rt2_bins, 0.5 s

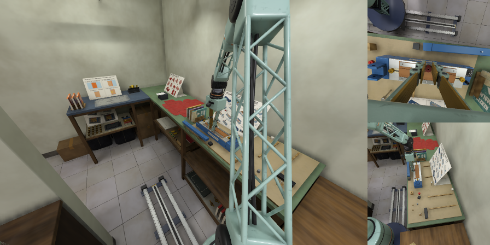R 608 -443 118, 0 0 -100, 100 -2 0, 22. Base. Camera 56 162 648, 72 -45 -53, -53 -85 0

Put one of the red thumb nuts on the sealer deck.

0 128 128 123 127 128 128 237 128 128 128
